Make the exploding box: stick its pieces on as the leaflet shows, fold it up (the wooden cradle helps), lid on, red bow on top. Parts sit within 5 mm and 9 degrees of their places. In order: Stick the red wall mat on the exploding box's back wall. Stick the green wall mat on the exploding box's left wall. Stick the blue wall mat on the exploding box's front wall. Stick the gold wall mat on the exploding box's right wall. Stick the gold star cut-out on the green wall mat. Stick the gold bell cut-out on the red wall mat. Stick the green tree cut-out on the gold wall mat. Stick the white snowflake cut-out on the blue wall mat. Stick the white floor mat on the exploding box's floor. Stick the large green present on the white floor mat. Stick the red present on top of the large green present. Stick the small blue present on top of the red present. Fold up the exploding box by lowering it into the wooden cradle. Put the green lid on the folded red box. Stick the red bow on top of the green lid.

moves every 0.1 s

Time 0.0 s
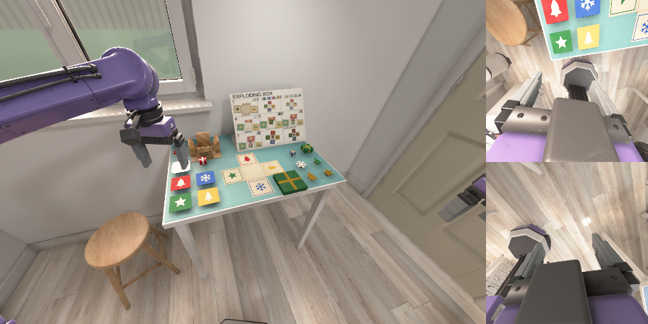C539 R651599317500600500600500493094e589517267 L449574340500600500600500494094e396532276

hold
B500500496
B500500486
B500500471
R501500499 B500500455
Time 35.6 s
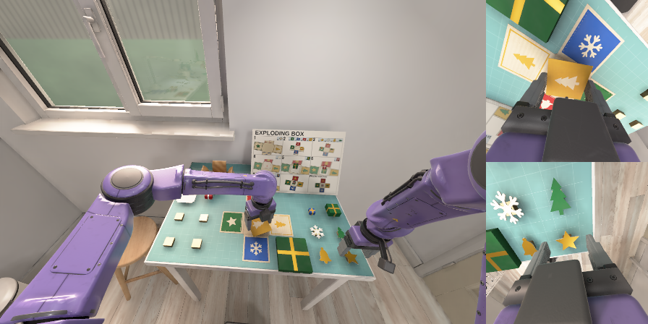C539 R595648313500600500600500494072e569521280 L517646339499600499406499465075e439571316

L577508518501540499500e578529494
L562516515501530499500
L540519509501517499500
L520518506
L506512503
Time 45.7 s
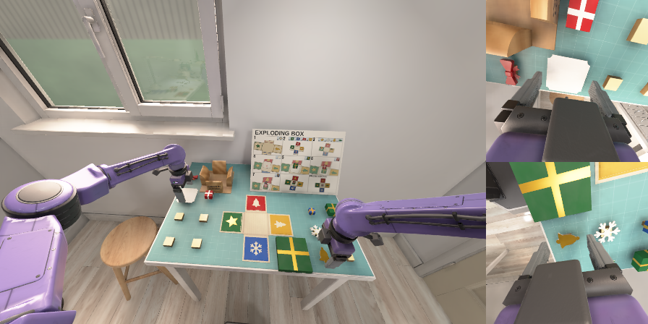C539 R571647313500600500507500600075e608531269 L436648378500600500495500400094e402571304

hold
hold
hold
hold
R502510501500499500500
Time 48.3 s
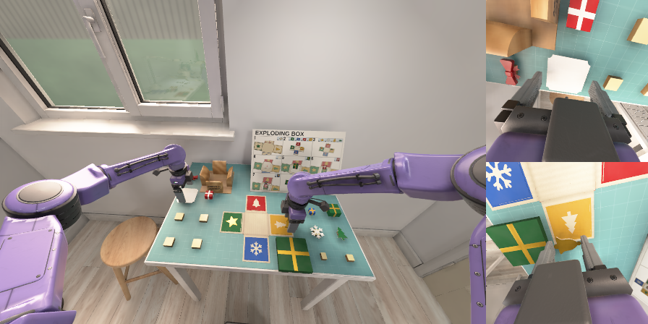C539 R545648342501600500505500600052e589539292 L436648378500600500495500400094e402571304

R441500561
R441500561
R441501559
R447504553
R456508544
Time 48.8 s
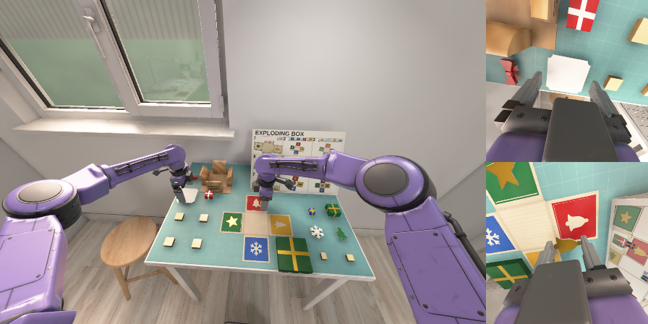C539 R522649365500600499505501600052e568554304 L436648378500600500495500400094e402571304

R472512529
R486514515
hold
R500506501
hold
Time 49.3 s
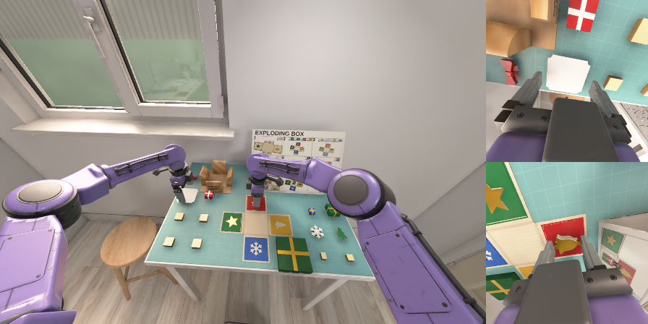C539 R517653371500600500505500600052e559564307 L436648378500600500495500400094e402571304

hold
hold
hold
R501505499
R500510498
R500510498
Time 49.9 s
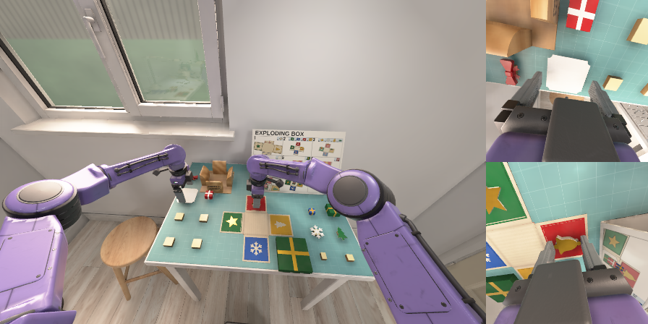C539 R517655370500600500505500600052e559564307 L436648378500600500495500400094e402571304

R499506499500500500509
R500499500
R500495499
hold
R500496500
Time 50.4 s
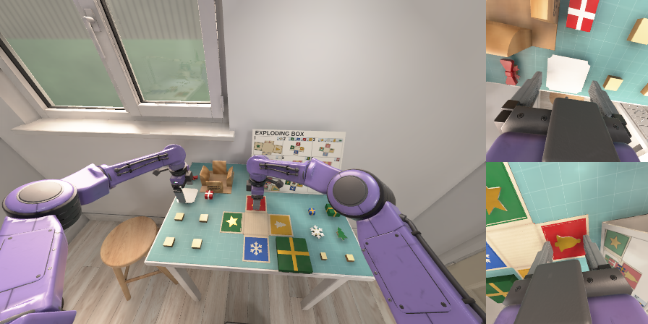C539 R517654370500600500505500600061e559564307 L436648378500600500495500400094e402571304

hold
R500499500500500500467
R500500500
hold
hold
R500501500
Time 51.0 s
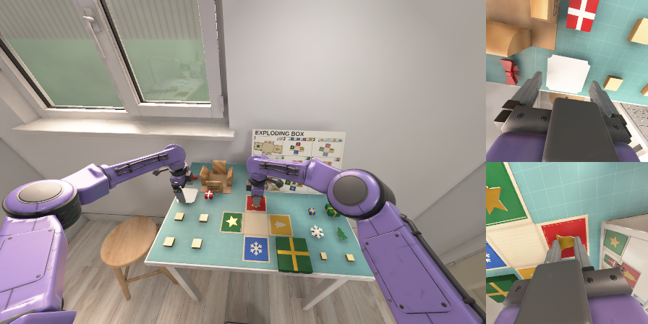C539 R517654370500600500505500600028e559564307 L436648378500600500495500400094e402571304

R500505500
R500509500
R500509499
hold
hold
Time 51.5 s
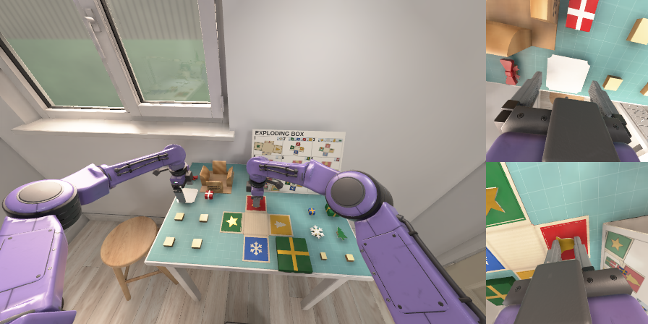C539 R517656370500600501505499600028e559565307 L436648378500600500495500400094e402571304

hold
R502484499
R508467496e515477495
R529459487
R552465474500500500524
R573479464
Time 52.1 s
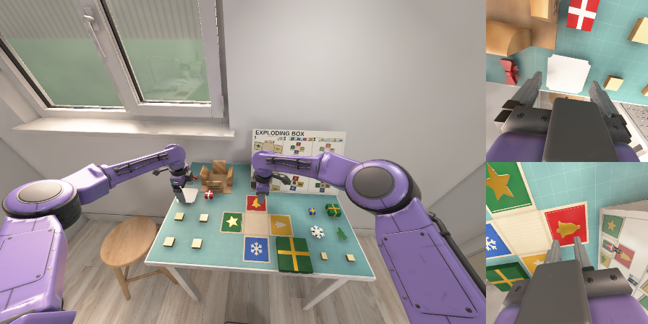C539 R521647368500600501505499600028e567555304 L436648378500600500495500400094e403571304

R583490459499500500537
R587497457e571471467
R587500457e570479462
R587500457499501500500e568485458
R587501456e564490453
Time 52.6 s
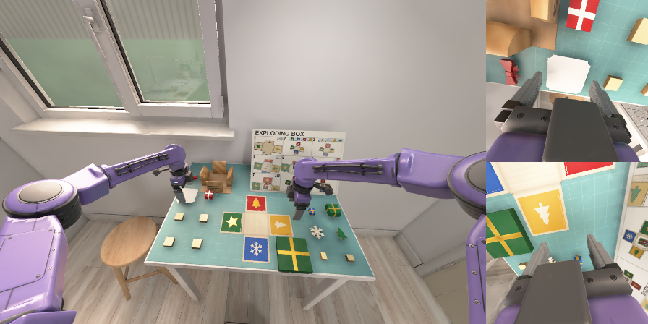C539 R557643351500600501505499600076e595542291 L436648378500600500495500400094e402571304

R588501456e562495448
R586502456e558501445
R577505460e550507448
R565509466
R543513477
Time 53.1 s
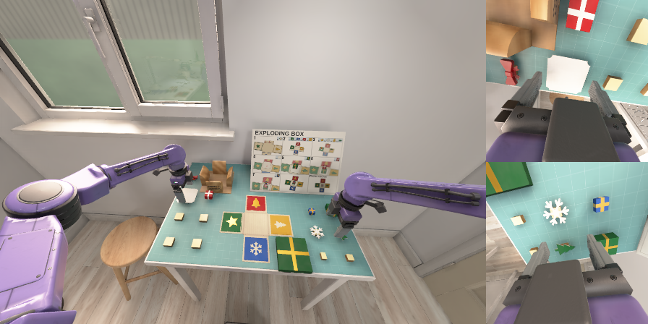C539 R590644336499600501506499600076e617543271 L436648378500600500495500400094e402571304

R523514488
R509511496
hold
hold
hold
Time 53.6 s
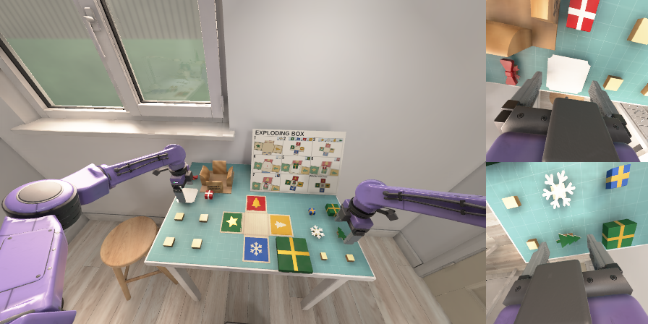C539 R596648332500600500506500600076e620545268 L436648378500600500495500400094e402571304

hold
R501510502
R502519504500499500500
R502520504
hold
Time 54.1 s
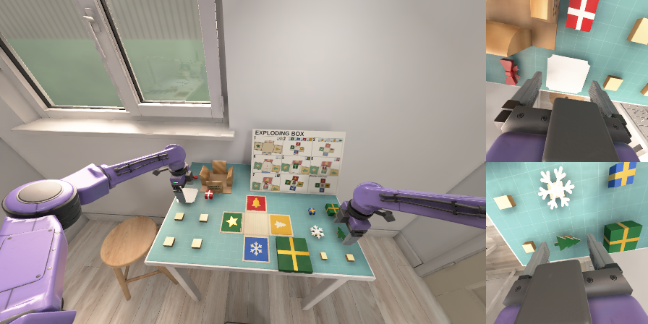C539 R596652333500600500505500600076e620547271 L436648378500600500495500400094e402571304

hold
hold
R500500500
R500500500500500500475
hold
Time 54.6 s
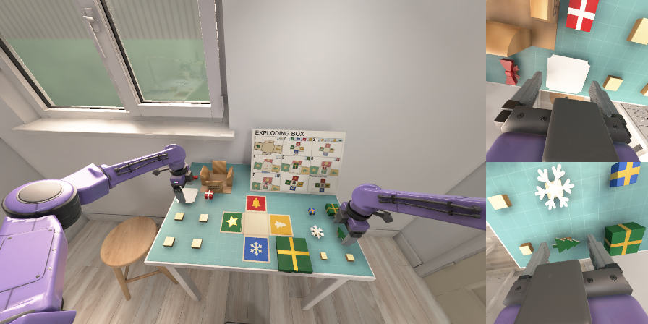C539 R596653334500600500505500600076e620547271 L436648378500600500495500400094e402571304

hold
hold
R500500500
hold
hold
R494489501500505500500
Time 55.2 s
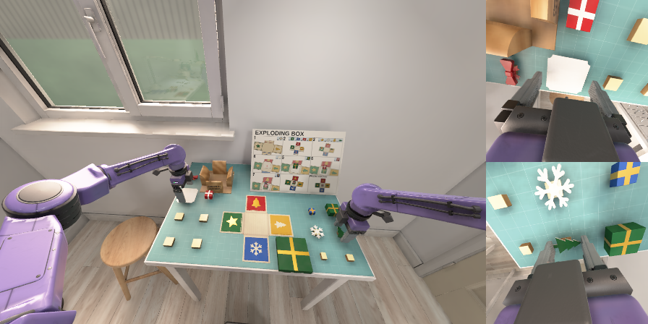C539 R596653334500600500505500600053e620547271 L436648378500600500495500400094e402571304

R485481503500513500500
R466480507500528500500
R449487510500542500500e462475525
R436495511500552500500e449475535
R431499512500556500500
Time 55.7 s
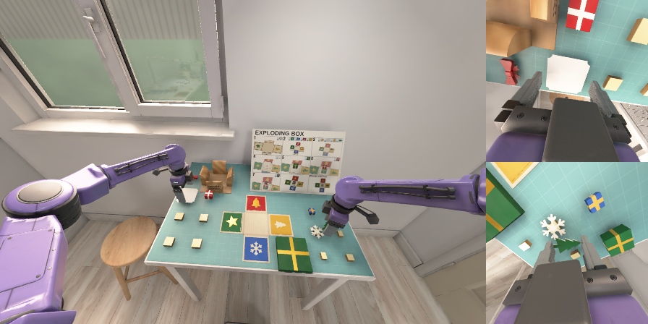C539 R580648337500600500550500587053e609539277 L436648378500600500495500400094e402571304

R431500513500557500500
R431500513500558501500
R430500513501558501500
R431501513501557501500
R436504511501550500500e437499517
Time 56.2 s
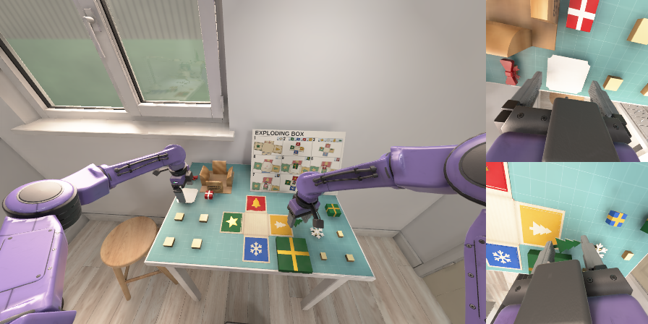C539 R552648342500600500597500525053e581532289 L436648378500600500495500400094e402571304

R445508510500541500500e448506514
R463512506500526501500
R481513504500514501500
R494510501
hold
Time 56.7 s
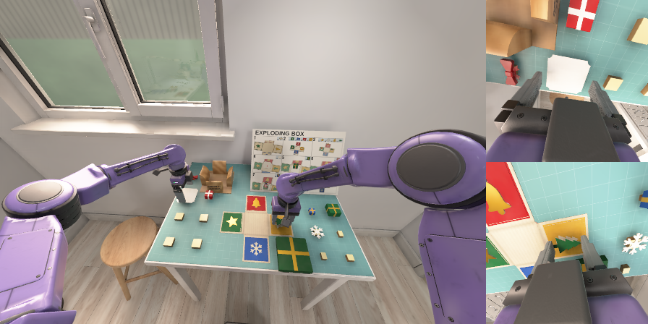C539 R541652344500600500600500494053e567535294 L436648378500600500495500400094e402571304

hold
hold
R500506498
R500510498
R501511498
R501506499500500500509
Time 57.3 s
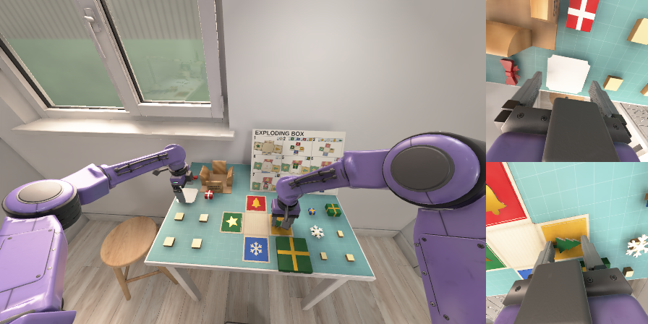C539 R541655343500600500600500494057e566536295 L436648378500600500495500400094e402571304

R500499499
R500495499
R500494500
hold
hold
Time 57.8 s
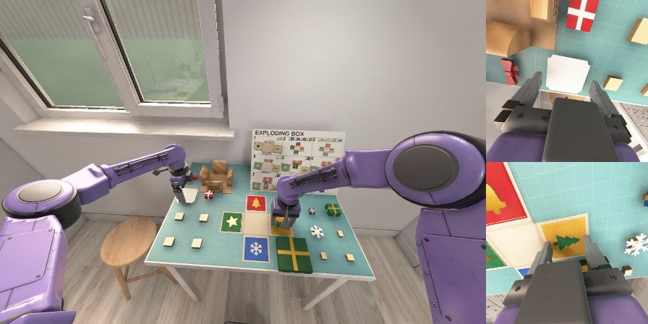C539 R541654343500600500600500494062e566536294 L436648378500600500495500400094e402571304

R500500500
R500500500500500500467
hold
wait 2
R500501500
R500505499
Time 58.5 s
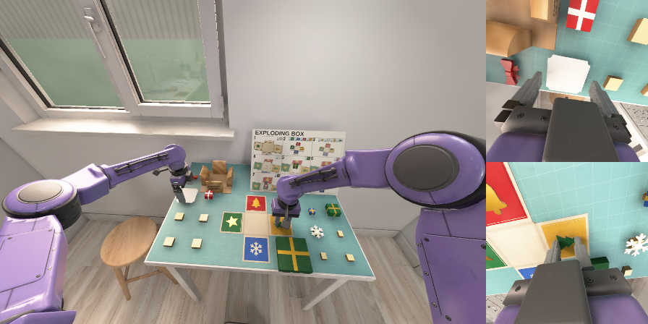C539 R541654343500600500600500494029e566536294 L436648378500600500495500400094e402571304

R500509499
R500509499
hold
hold
hold
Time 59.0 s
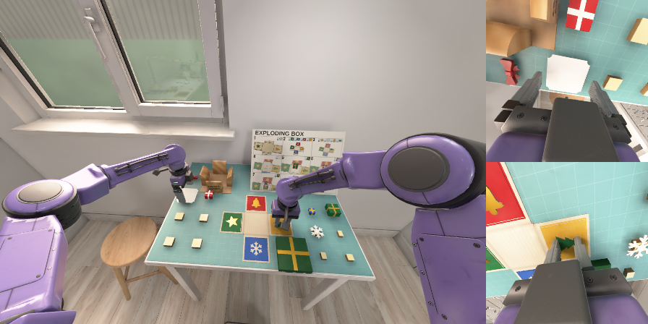C539 R541656343500600500600500494029e566537295 L436648378500600500495500400094e402571305

hold
R501487500
R505472499
R523462495
R544464488500500500520
R565476482
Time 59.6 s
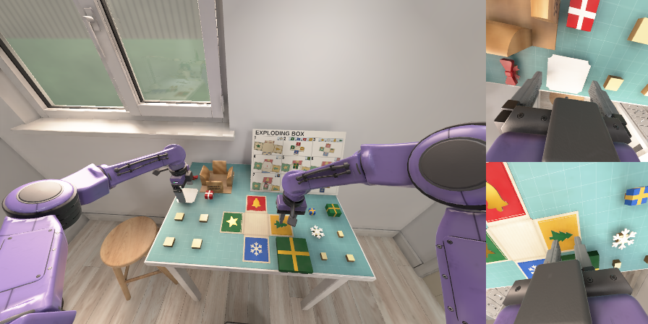C539 R546646342500600500600500494033e571530290 L436648378500600500495500400094e403571304

R574489480500501500536e549486474
R571500481
R560508483
R539512488
R520513494
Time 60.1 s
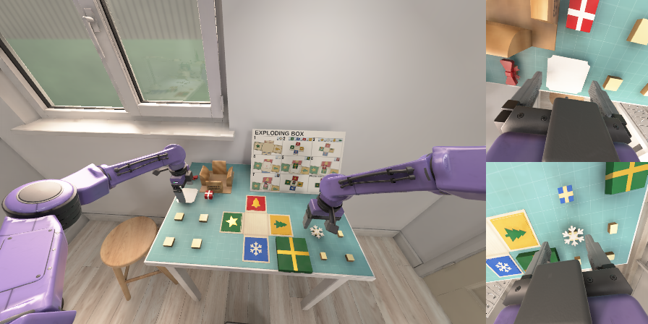C539 R572645335500600501600500493069e587527282 L436648378500600500495500400094e402571304

R507510498
hold
hold
hold
hold
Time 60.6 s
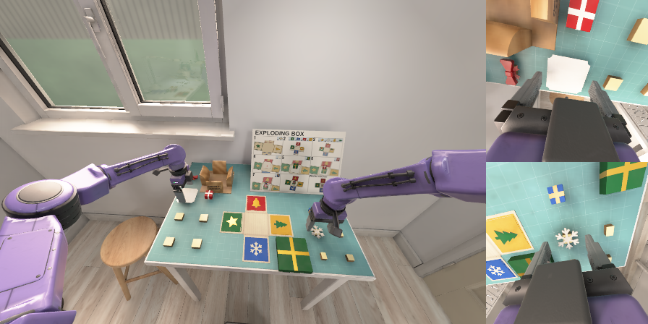C539 R574648335500600500600500493069e588528283 L436648378500600500495500400094e402571304

R501511499500499500500
R501520499
R502520499
R501512500
hold
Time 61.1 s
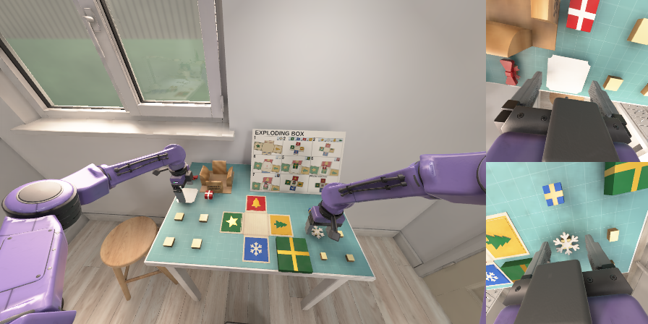C539 R574653334500600500600500494069e587531285 L436648378500600500495500400094e402571304

hold
hold
R500500500500500500475
hold
hold
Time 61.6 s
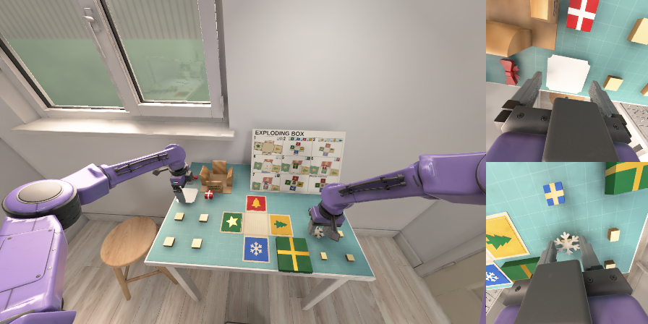C539 R574653334500600500600500494046e588531286 L436648378500600500495500400094e402571304

hold
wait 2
R496490499500493500500
R490481498500484500500
R479480495500468500500
R470487492500453500500
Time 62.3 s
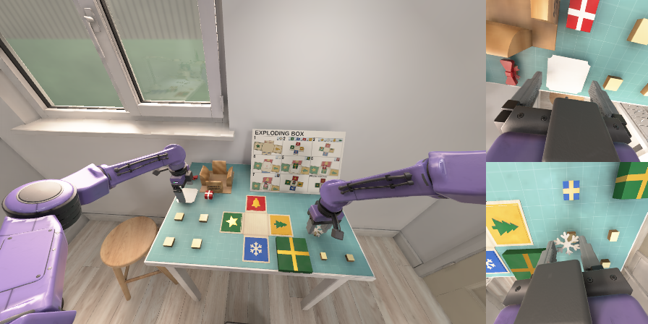C539 R570649334500600500599500515046e588529283 L436648378500600500495500400094e402571304

R463495491500443500500e509505500
R461499491500439500500e509508504
R460500491500438500500e509511507
R460500491500438500500e506512508
R459500490500438500500e505513510
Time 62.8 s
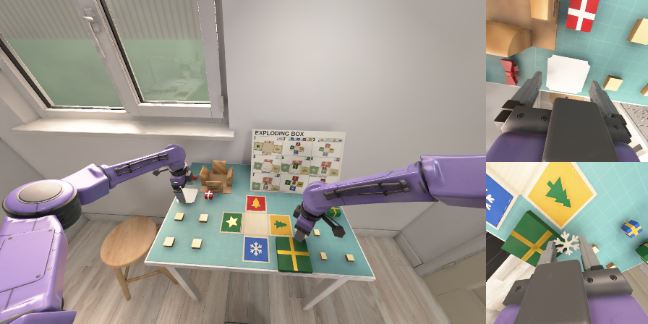C539 R556648330500600500561500579046e591532285 L436648378500600500495500400094e402571304

R460500490500438500500
R460500491500438500500
R460500491500438500500
R459500491500437501500e498518514
R459500490500437501500e497519515
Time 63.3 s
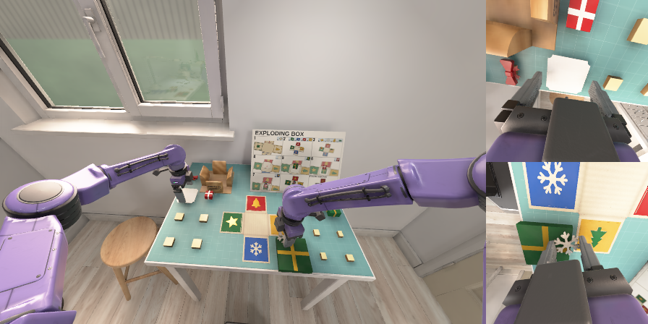C539 R538648326500600500470500595046e591537290 L436648378500600500495500400094e402571304

R460500490500437501500e496521516
R460500490500438500500e492520516
R460500490500438500500e491520516
R460500491500439500500e488520516
R462503491500446500500e485520516
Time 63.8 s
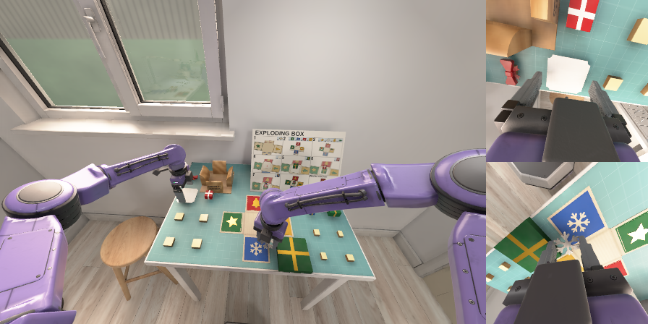C539 R522648322500600500408500539046e588545296 L436648378500600500495500400094e402571304

R466508492500455500500
R476512494500471501500
R487513496500485501500
R496510499
hold
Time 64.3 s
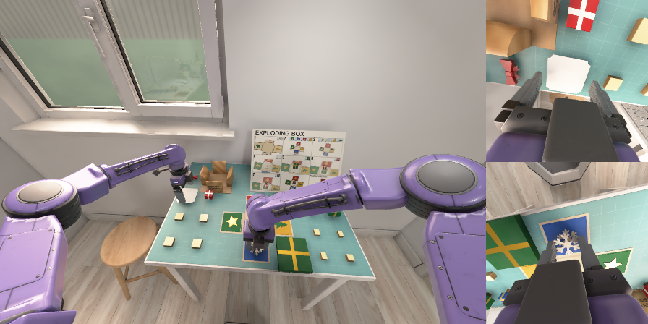C539 R515652320500600500400500506046e582551301 L436648378500600500495500400094e402571304

R500502500500500500500
hold
hold
hold
R500506499 L500510501
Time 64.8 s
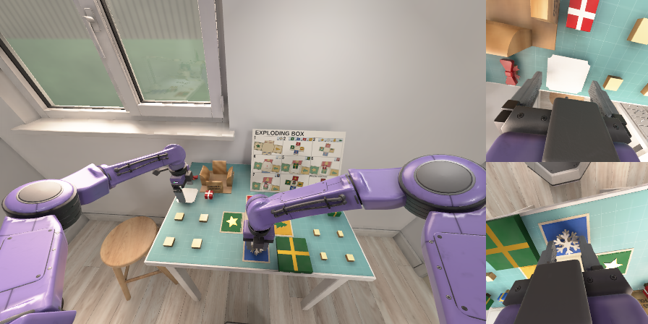C539 R514652320500600500400500506046e582552301 L436648378500600500495500400094e402571304

R499510498 L500519502
R499511498 L500520502
R499506500500499500509 L500513501500500500487
R500499500
R500495500
